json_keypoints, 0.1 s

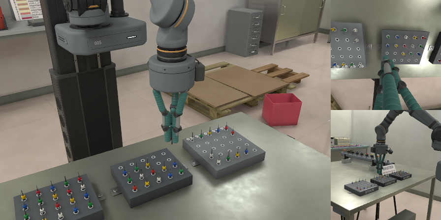R 601 -44 98, 0 0 -100, 61 -79 0, 6. Camera 1087 -406 484, -73 51 -46, 58 81 -1
{"arm": {"points": [601.5, -44.2, 218.1, 593.2, -33.8, 98.1, 609.0, -54.2, 98.0]}}

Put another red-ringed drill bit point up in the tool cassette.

{"arm": {"points": [596.9, -72.8, 205.4, 590.1, -65.1, 85.4, 602.4, -80.9, 85.4]}}
